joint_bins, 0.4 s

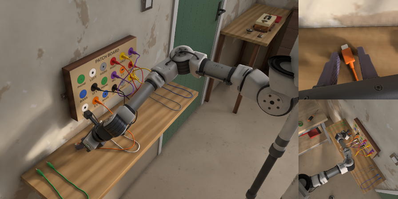R joints 24 90 -113 94 -141 60 -86, 881 188 856, 70 1 -71, 1 -100 0, 33. Torso joints 690. Base. Camera 417 737 1608, 26 -75 -61, -93 -36 5

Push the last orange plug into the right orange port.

128 128 128 128 129 127 127 0 128 128 128 128
